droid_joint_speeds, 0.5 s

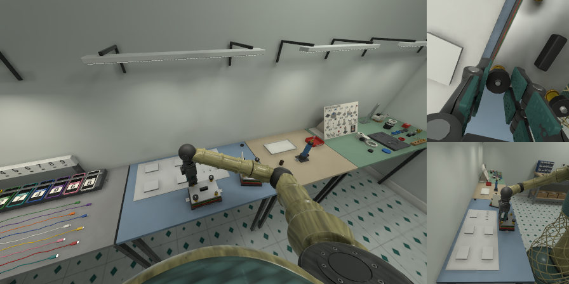R joints 50 33 119 111 60 105 148, 653 -69 115, 0 0 -100, -99 -12 0, 29. Torso joints 721. Base. Camera 131 -28 830, 73 -25 -64, -32 -95 0

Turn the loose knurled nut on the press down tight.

[0.22, 0.09, -0.28, 0.00, 0.15, -0.20, -1.07, 0.61, 0.001, 0.000, 0.000, 0.000]
